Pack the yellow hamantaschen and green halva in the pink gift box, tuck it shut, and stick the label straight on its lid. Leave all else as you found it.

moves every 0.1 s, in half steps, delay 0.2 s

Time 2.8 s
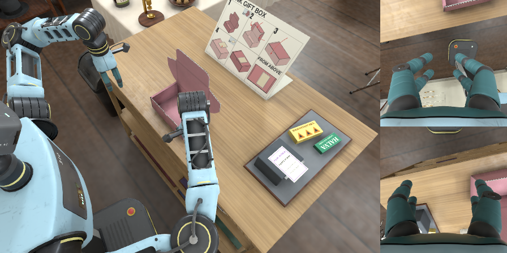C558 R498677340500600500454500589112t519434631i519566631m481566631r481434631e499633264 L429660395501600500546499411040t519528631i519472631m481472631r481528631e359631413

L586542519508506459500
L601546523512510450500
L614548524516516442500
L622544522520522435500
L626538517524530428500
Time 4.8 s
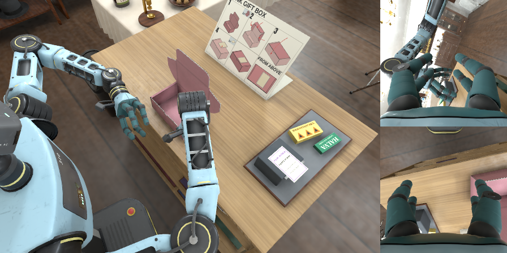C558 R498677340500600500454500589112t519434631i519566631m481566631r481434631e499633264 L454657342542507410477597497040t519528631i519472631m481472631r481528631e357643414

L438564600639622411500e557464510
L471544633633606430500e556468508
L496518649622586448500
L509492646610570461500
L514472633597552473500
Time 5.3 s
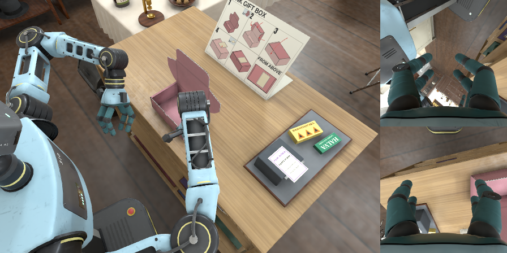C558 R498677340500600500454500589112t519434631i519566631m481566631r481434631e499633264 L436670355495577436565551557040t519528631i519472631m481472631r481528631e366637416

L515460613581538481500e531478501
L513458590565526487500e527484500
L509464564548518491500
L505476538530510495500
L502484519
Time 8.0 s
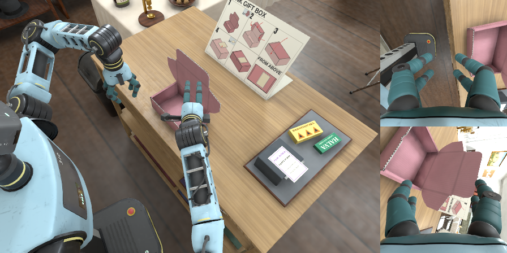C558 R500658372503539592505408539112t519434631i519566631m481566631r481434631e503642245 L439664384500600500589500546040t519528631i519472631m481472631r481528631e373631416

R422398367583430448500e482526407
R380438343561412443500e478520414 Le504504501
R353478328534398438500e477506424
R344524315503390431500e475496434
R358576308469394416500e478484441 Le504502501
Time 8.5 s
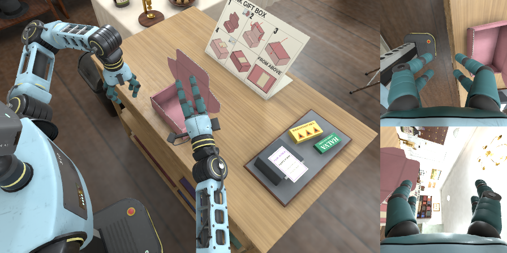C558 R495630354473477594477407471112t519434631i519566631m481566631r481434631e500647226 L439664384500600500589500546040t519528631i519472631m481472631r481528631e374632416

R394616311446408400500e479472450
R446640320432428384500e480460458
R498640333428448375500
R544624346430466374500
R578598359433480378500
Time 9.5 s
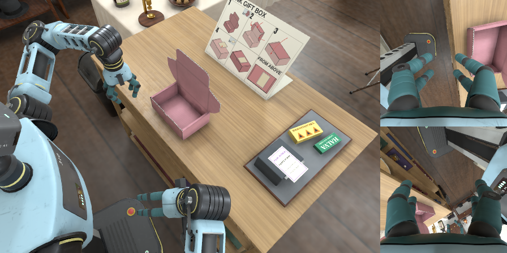C558 R482665289460589520409464479112t519434631i519566631m481566631r481434631e490636205 L439664384500600500589500546040t519528631i519472631m481472631r481528631e374632416

R550486446476510457500e490482491
R531488464484508471500
R517492482492504484500
hold
hold
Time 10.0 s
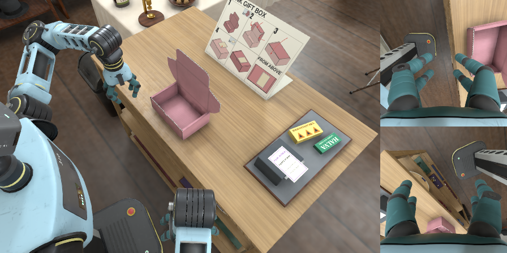C558 R496664275497600502401497490112t519434631i519566631m481566631r481434631e487633202 L439664384500600500589500546040t519528631i519472631m481472631r481528631e374632416

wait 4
R496500499
hold
R497498497
R497498497
hold
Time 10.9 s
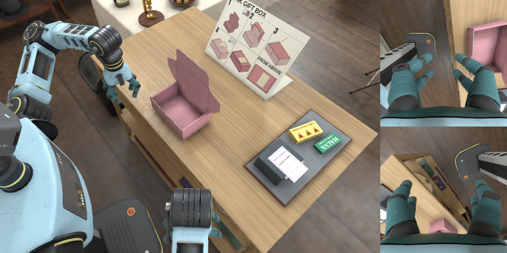C558 R497664274500600500400500491112t519434631i519566631m481566631r481434631e487632202 L439664384500600500589500546040t519528631i519472631m481472631r481528631e374632416

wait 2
B500499503
B500495509
B501490518
B502484528
B503479537
B503475545
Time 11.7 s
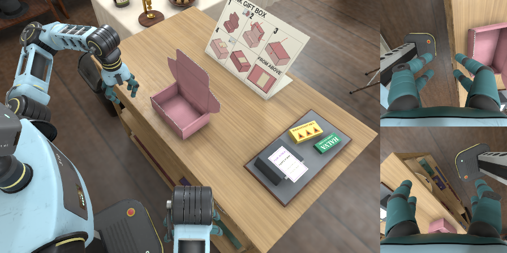C558 R498664275500600500401500488112t519434631i519566631m481566631r481434631e490632202 L437664384500600500587500549040t519528631i519472631m481472631r481528631e372632414

B504471553
B505467560
B505464566
B506461571
B506459576
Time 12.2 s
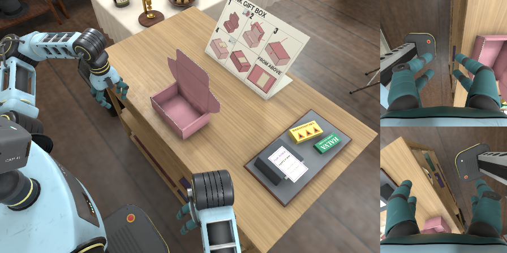C558 R507664283500600500404500471112t519434631i519566631m481566631r481434631e512632210 L429664379500600500577500563040t519528631i519472631m481472631r481528631e359632397

B507457579
B507456581
B507455583
B507455583
B507455582
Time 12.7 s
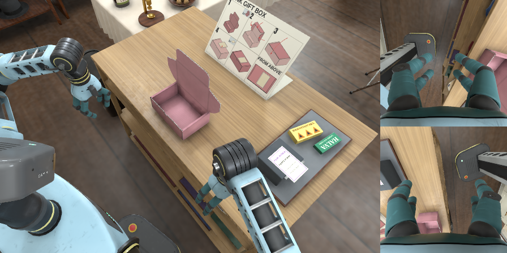C558 R519664298500600500416500445112t519434631i519566631m481566631r481434631e544632230 L416664369500600500556500583040t519528631i519472631m481472631r481528631e344632367

B507456579
B507458576
B506461572
B505464567
B505467561
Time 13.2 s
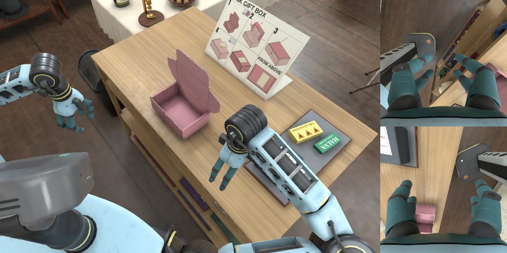C558 R526664318500600500436500423112t519434631i519566631m481566631r481434631e570632260 L407664355500600500529500596040t519528631i519472631m481472631r481528631e338632331

B504470554
B503474547
B503479538
B502484529
B501489520
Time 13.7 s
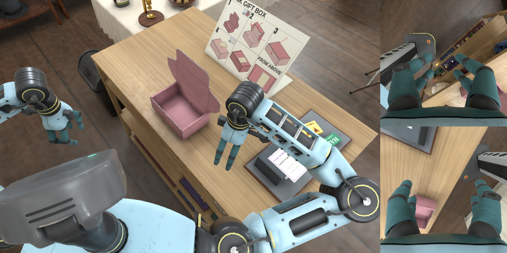C558 R527664333500600500455500411112t519434631i519566631m481566631r481434631e583632286 L403664343500600500508500600040t519528631i519472631m481472631r481528631e341632305

B501494511
hold
hold
hold
hold
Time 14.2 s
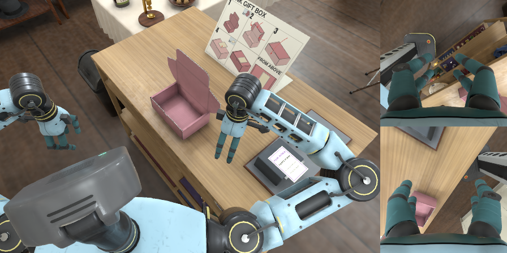C558 R527664338500600500461500408112t519434631i519566631m481566631r481434631e585632295 L402664340500600500501500600040t519528631i519472631m481472631r481528631e343632298

hold
R525506506500494500500t500506500i500494500m500494500r500506500
R551514517500486500500t500512500i500488500m500488500r500512500
R585524529500478500500t500512500i500488500m500488500r500512500
R610532539500470500500t500511500i500489500m500489500r500511500
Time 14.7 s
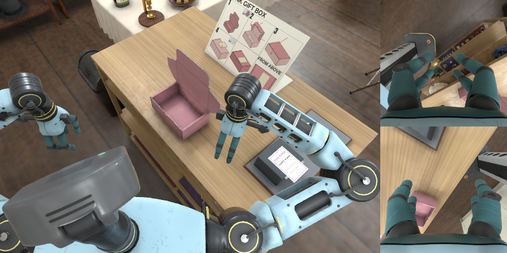C558 R527664338500600500461500408112t519435631i519565631m481565631r481435631e586633294 L402664340500600500501500600040t519528631i519472631m481472631r481528631e343632298

R627536546500466498500t500511500i500489500m500489500r500511500
R635540548502464499500t500503500i500496500m500496500r500504500
R636540548502464499500t500515500i500477500m500477500r500523500
R636540548502464499500t500503500i500496500m500496500r500504500
R636540548503464497500t500500499i500500499m500500499r500500499
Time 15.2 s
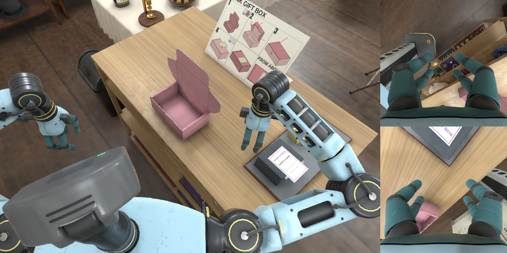C558 R548670346499600499479499402080t519453631i519549631m481549631r481451631e589638286 L402664340500600500501500600040t519528631i519472631m481472631r481528631e343632298

R638540549503464497500t500497499i500505499m500505499r500495499
R638540549503464497500
R638538549503464497500
R636536548503464497500
R636534548503464497500e486494540
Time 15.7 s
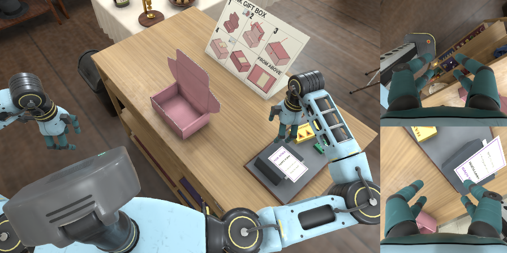C558 R575678356498600499504499400072t519456631i519544631m481544631r481456631e590640283 L402664340500600500501500600040t519528631i519472631m481472631r481528631e343632298

R633532547503466497500
R625526545503468497500
R604520536503472495500
R580516528503478495500
R550508516
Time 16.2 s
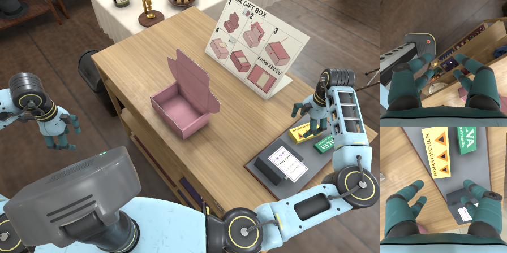C558 R601685366498600499527500404071t519456631i519544631m481544631r481456631e587640292 L402664340500600500501500600040t519528631i519472631m481472631r481528631e343632298

R525502508
hold
R502498500500498498500
hold
hold
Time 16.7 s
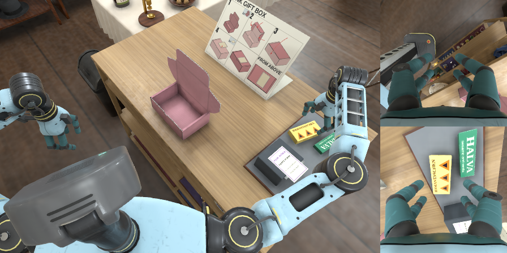C558 R612687370499600500536500407071t519456631i519544631m481544631r481456631e584640299 L402664340500600500501500600040t519528631i519472631m481472631r481528631e343632298

hold
R498520501
R497544505
R496568509
R495580511
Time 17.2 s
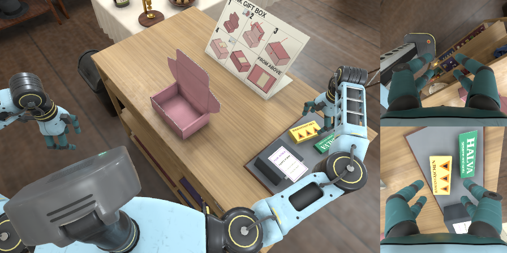C558 R612688370500600500537500407071t519456631i519544631m481544631r481456631e584640299 L402664340500600500501500600040t519528631i519472631m481472631r481528631e343632298

R496580507
R497574503
R498562500
R497552497
R499534498
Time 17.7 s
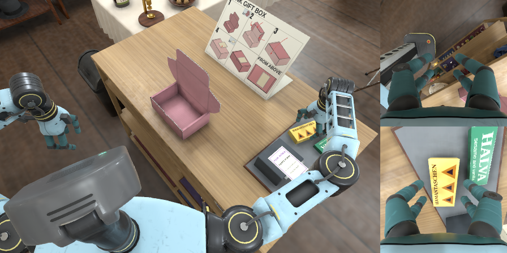C558 R612703372500600500537500407071t519456631i519544631m481544631r481456631e583644301 L402664340500600500501500600040t519528631i519472631m481472631r481528631e343632298

hold
R499506498
hold
hold
hold
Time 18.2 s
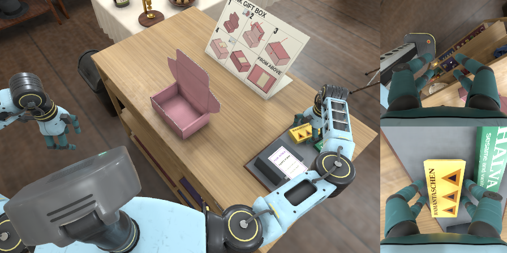C558 R612710372500600500537500407071t519456631i519544631m481544631r481456631e583646302 L402664340500600500501500600040t519528631i519472631m481472631r481528631e343632298

hold
hold
R496496499
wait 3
Rt500506500i500495500m500495500r500505500
hold
Rt500506500i500495500m500495500r500505500
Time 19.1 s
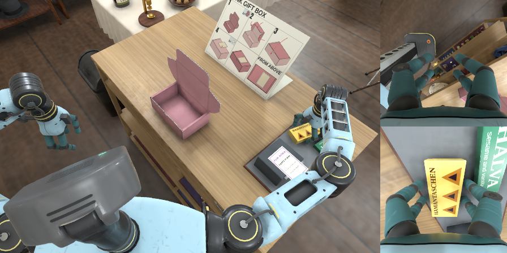C558 R611710373500600500537500407071t519456631i519544631m481544631r481456631e583646302 L402664340500600500501500600040t519528631i519472631m481472631r481528631e343632298

Rt500505500i500495500m500495500r500505500
Rt500505500i500495500m500495500r500505500
Rt500505500i500495500m500495500r500505500
Rt500505500i500495500m500495500r500505500
Rt500500501i500501500m500500499r500505500
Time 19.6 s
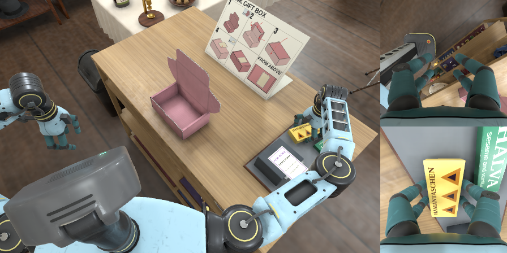C558 R611710373500600500537500407056t519465631i519537631m481537631r481463631e583646302 L402664340500600500501500600040t519528631i519472631m481472631r481528631e343632298

Rt500503500i500494500m500494500r500505500
Rt500510498i500484497m500484497r500515497
Rt500517496i500474494m500474494r500523494
Rt500517496i500473493m500473493r500525493
Ri500474494m500474494
Rr500524494
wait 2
R499472498
R499446498500502498500
R492416490500508498500
R484396482500516498500
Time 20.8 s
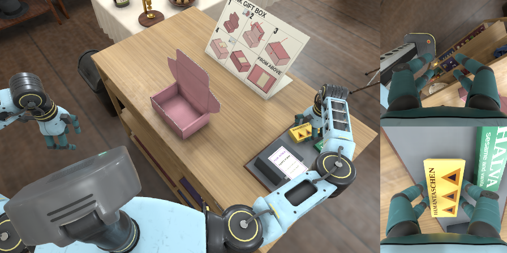C558 R611708373500600500537500407051t519468630i519535631m481535631r481467631e583646301 L402664340500600500501500600040t519528631i519472631m481472631r481528631e343632298

R464388469500530500500
R444390459500542500500
R414416454498550501500
R388446454498554501500
R371474456498554501500
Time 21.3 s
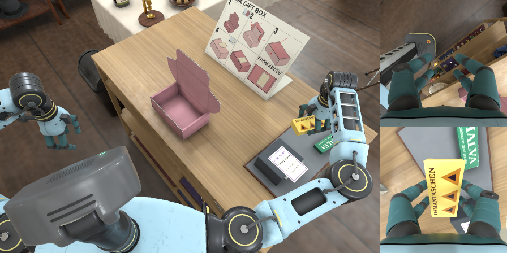C558 R606688368501600501521501402051t519468630i519535631m481535631r481467631e586641295 L402664340500600500501500600040t519528631i519472631m481472631r481528631e343632298

R362488460498554501500
R358496459498552501500
R355498460500552502500
R355500460499552504500
R357500461499552504500e496494507
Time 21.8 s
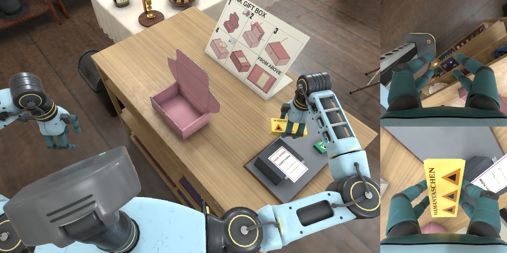C558 R580684361502600500485501401051t519468630i519535631m481535631r481467631e589641286 L402664340500600500501500600040t519528631i519472631m481472631r481528631e343632298

R357500461499552504500e494490517
R357498461499552504500
R355498460497552503500
R356500465498550501500
R354500474498548501500
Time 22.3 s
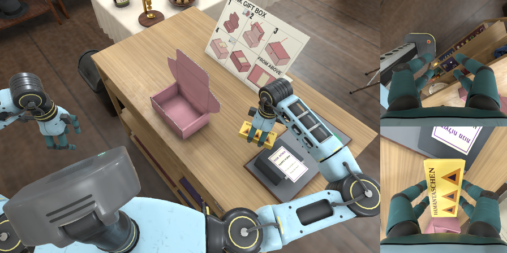C558 R553684353501600501451501413051t519468630i519535631m481535631r481467631e589640286 L402664340500600500501500600040t519528631i519472631m481472631r481528631e343632298

R354500489500544502500
R357502510499538504500e449480599
R360502531499530504500
R369502556500520502500
R377502575500512502500
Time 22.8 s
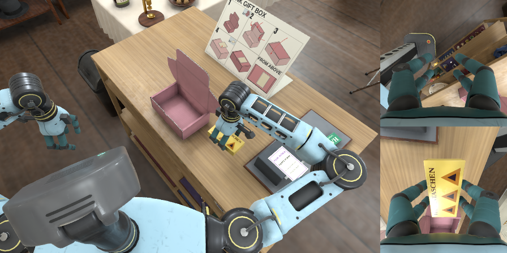C558 R525684351501600500427501432051t519468630i519535631m481535631r481467631e583638300 L402664340500600500501500600040t519528631i519472631m481472631r481528631e343632298

R386504587
R392504595501504502500
R398504594
R406504590
R422504573
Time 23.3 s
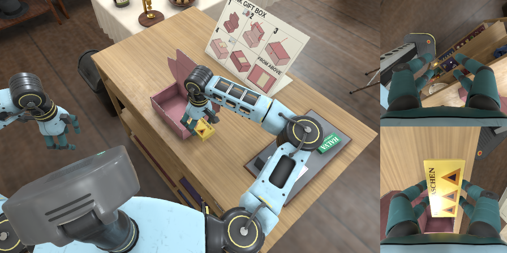C558 R502684367501600498422500437051t519468630i519535631m481535631r481467631e565635322 L402664340500600500501500600040t519528631i519472631m481472631r481528631e343632298

R441502557
R463502534
hold
hold
hold
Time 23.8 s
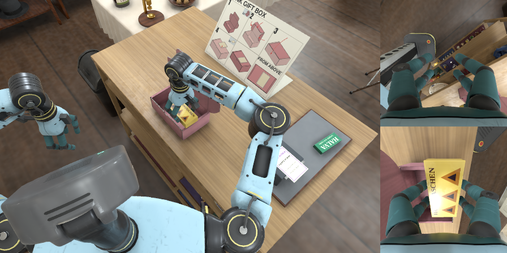C558 R488685380501600499422500437051t519468630i519535631m481535631r481467631e548635332 L402664340500600500501500600040t519528631i519472631m481472631r481528631e343632298

hold
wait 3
R504500499
hold
hold
hold
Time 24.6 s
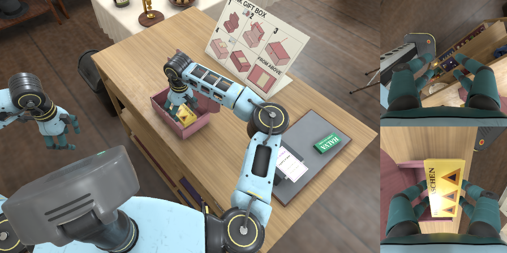C558 R488685381500600499422500437051t519468630i519535631m481535631r481467631e547635332 L402664340500600500501500600040t519528631i519472631m481472631r481528631e343632298

R503498497
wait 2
R497500522
R492504548
R487512577
R484520589502498500500
